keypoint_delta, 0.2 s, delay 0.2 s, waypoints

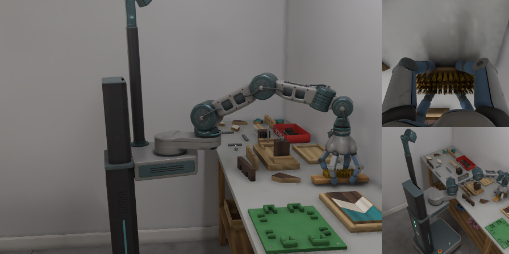R 532 520 1365, 0 100 0, 74 0 -67, 71, tips 0 -45 157, 45 0 157, 0 45 157, -45 0 157. Base. Camera 1407, -1 22 97, 100 3 0

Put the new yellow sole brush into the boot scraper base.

R500470500511500490489500510t500510498i482500495m500483496r518500495 B500500500
